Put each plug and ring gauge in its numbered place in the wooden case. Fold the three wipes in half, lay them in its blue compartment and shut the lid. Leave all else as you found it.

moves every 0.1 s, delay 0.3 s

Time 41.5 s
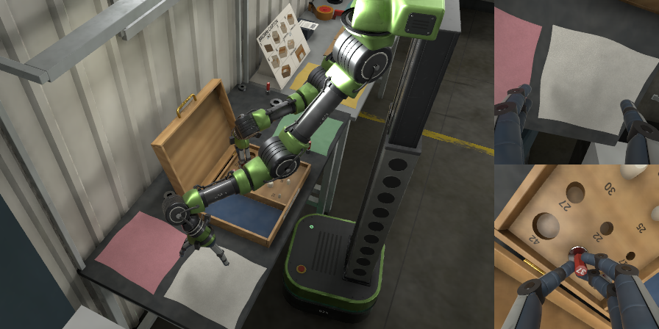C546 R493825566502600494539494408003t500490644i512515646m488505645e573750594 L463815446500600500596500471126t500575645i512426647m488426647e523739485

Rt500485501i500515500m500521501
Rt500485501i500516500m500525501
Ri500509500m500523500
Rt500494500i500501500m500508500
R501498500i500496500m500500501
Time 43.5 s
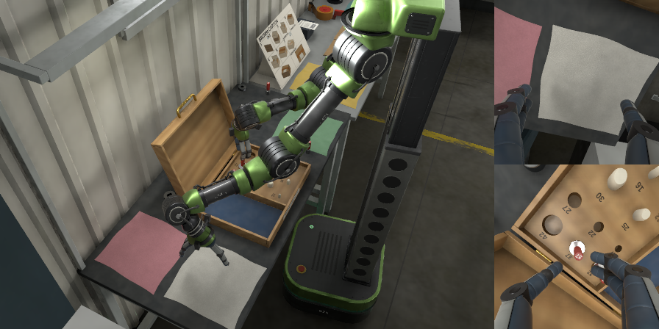C546 R493814566503600494539494408040t500471645i512528646m488528647e574751595 L462815446500600500596500471126t500575645i512426647m488426647e523739485

R523493537502497501500
R526492543503496501500
R525492547503496502500
R523494550503496502500
R519496551502496501500
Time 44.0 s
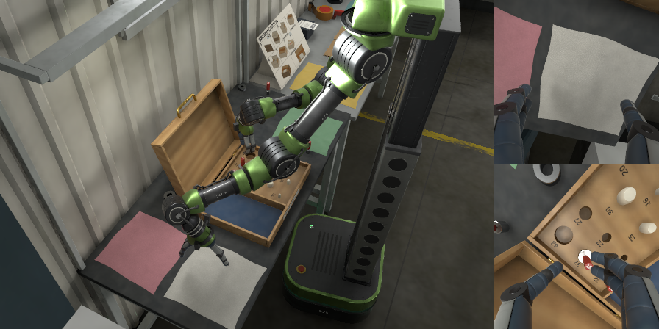C546 R499812576502600497542496409040t500471645i512528646m488528647e585756602 L463815446500600500596500471126t500575645i512426647m488426647e523739485

R515497553501496500500
R511498554501496500500
R509499555501496500500
R509500555501496500500
R508500555501496500500
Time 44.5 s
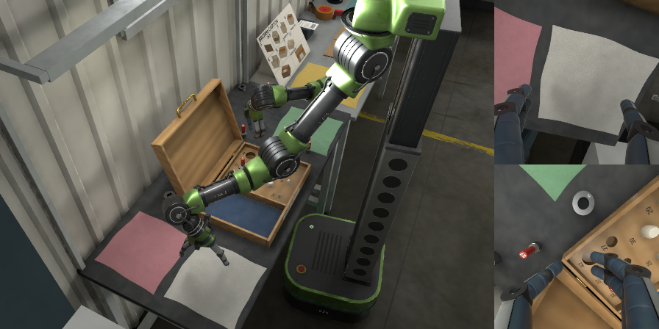C546 R507810595500600499547499412040t500471645i512528646m488528647e596758610 L463815446500600500596500471126t500575645i512426647m488426647e523739485

R504499553500496501500
R499499550500497501500
R488499544500497501500
R477500538501497500500
R465501532
